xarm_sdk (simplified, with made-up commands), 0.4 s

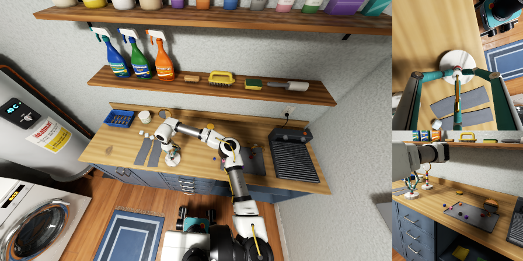R 499 214 83, 0 0 -100, -63 78 0, 21, tips 0 -18 199, 15 8 198, -14 8 199. Camera 109 5 966, 58 4 -82, 7 -100 0
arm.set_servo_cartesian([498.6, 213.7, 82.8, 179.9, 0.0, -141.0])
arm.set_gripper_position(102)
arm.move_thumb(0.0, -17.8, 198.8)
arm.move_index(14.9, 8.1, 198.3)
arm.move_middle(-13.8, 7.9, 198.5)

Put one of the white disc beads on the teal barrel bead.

arm.set_servo_cartesian([498.7, 213.2, 73.8, 179.9, 0.1, -141.1])
arm.set_gripper_position(30)
arm.move_thumb(0.0, -3.4, 194.5)
arm.move_index(-1.5, -4.1, 191.3)
arm.move_middle(4.8, -5.2, 190.6)
